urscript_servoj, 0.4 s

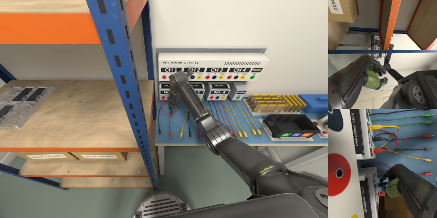R joints 46 6 -24 70 17 -95 161, 641 -130 81, 67 40 -63, -42 -49 -76, 0, tips 3 44 120, 18 64 126, 7 45 62, -10 43 56, -22 42 51. L joints -45 13 12 76 145 -104 -17, 71 212 47, -6 -75 66, -96 22 15, 10, tips 15 -34 125, 21 -59 126, 4 -59 126, -13 -60 122, -28 -62 109. Torso joints 442. Base. Head -9 49. Camera 98 -11 609, 65 -10 -75, -15 -99 0
servoj([0.8063, 0.0965, -0.4203, 1.2176, 0.3016, -1.6570, 2.8161]) # right
rq_move(255) # right
set_thumb([0.003, 0.044, 0.120]) # right
set_index([0.018, 0.064, 0.126]) # right
set_middle([0.007, 0.045, 0.062]) # right
set_ring([-0.010, 0.043, 0.056]) # right
set_little([-0.022, 0.042, 0.051]) # right
servoj([-0.7850, 0.2193, 0.2165, 1.3336, 2.5255, -1.8216, -0.3001]) # left
rq_move(228) # left
set_thumb([0.015, -0.034, 0.125]) # left
set_index([0.021, -0.059, 0.126]) # left
set_middle([0.004, -0.059, 0.126]) # left
set_ring([-0.013, -0.060, 0.122]) # left
set_little([-0.028, -0.062, 0.109]) # left
set_torso([0.442])
set_base([0.000, 0.000, 0.0000])
set_head([-0.1492, 0.8485])

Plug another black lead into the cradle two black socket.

servoj([0.7808, 0.1653, -0.4497, 1.3651, 0.3698, -1.7692, 2.7383]) # right
set_thumb([0.004, 0.044, 0.120]) # right
set_little([-0.021, 0.041, 0.051]) # right
servoj([-0.7853, 0.2192, 0.2166, 1.3348, 2.5257, -1.8208, -0.2995]) # left
rq_move(229) # left
set_little([-0.028, -0.061, 0.109]) # left
set_base([0.000, 0.000, 0.0001])
